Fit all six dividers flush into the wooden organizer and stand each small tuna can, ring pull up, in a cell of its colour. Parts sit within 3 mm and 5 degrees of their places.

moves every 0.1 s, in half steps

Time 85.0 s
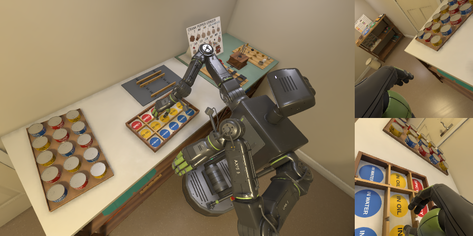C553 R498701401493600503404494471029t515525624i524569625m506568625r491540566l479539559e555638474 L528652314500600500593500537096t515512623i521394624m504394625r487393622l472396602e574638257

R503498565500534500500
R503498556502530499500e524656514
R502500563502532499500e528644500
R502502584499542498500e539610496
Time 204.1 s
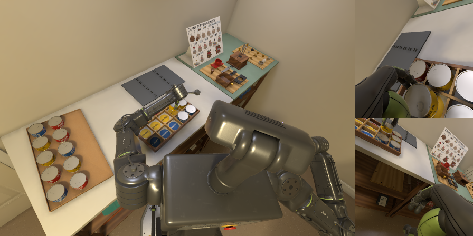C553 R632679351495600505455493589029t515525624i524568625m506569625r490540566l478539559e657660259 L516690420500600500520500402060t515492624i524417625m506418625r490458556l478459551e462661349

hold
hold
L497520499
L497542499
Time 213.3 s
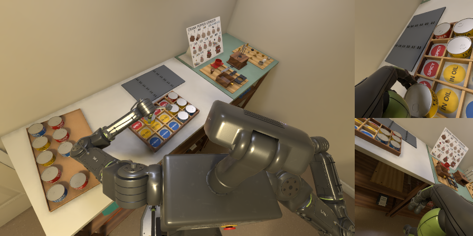C553 R632679351495600505455493589029t515525624i524568625m506569625r490540566l478539559e657659259 L484688391500600499517499402059t515492624i524417625m506418625r490458556l479459551e427665321

L596502569502496499500
L584508562
L565512548502498499500
L545512534502498499500
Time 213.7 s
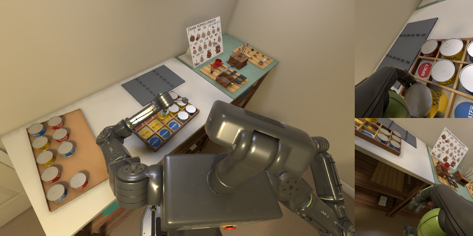C553 R632679351495600505455493589029t515525624i524568625m506569625r490540566l478539559e657659259 L501690404500600499519499402059t515492624i524417625m506418625r490458556l479459551e445668337

L524508518
hold
L500498500
hold
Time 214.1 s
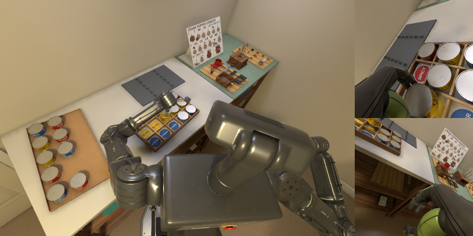C553 R632679351495600505455493589029t515525624i524568625m506569625r490540566l478539559e657659259 L503691406500600500520500402059t515492624i524417625m506418625r490458556l479459551e449668339

hold
hold
L498496497
L496496493
hold
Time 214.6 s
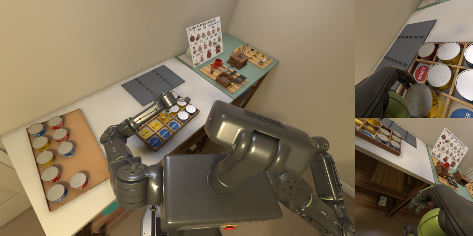C553 R632679351495600505455493589029t515525624i524568625m506569625r490540566l478539559e657659259 L503691405500600500520500402059t515492624i524417625m506418625r490458556l479459551e448668338

L497498495
hold
hold
L497518499
L497536499
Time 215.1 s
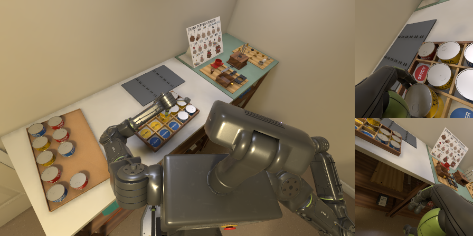C553 R632679351495600505455493589029t515525624i524568625m506569625r490540566l478539559e657659259 L503692405501600500520500402059t515492624i524417625m506418625r490458556l479459551e448669338

L496544498e496512489
L498538497
L499528498
L499520498
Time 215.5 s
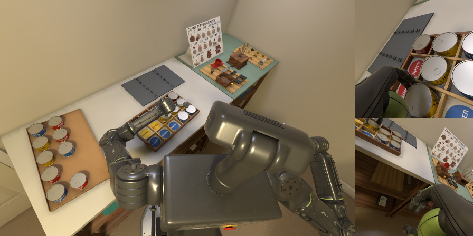C553 R632679351495600505455493589029t515525624i524568625m506569625r490540566l478539559e657660259 L502701405500600500520500402059t515492624i524417625m506418625r490458556l479459551e448672335

hold
hold
hold
Lt500491500i499505500m500504500r500499500
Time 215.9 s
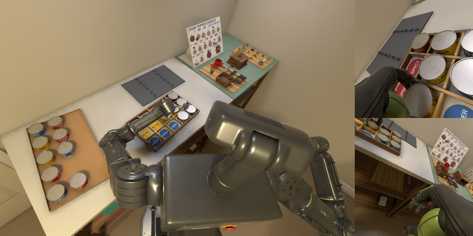C553 R632679351495600505455493589029t515525624i524568625m506569625r490540566l478539559e657660259 L503702405501600500520500402059t515492624i524417625m506418625r490458556l479459551e448672335

Lt500499500i500501500m500501500r500500499
Lt500502500i500498500m500498500r500501500
Lt500504500i500496500m500496500r500501500
Lt500509500i500489500m500488500r500501502l500501502
Lt500510500i500489500m500488500r500501504l501502503
